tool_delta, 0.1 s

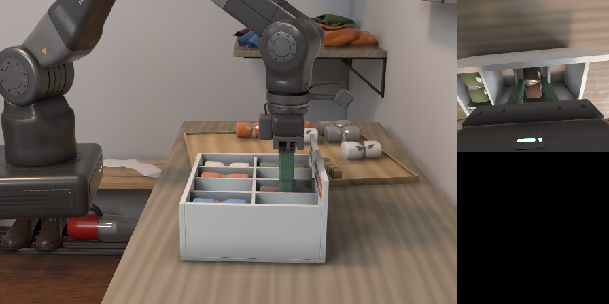R 92 328 943, 0 100 0, -6 0 -100, 36. Base. Camera 419, 0 28 96, 100 0 0

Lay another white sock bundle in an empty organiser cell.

R500500494500500500507 B500500500
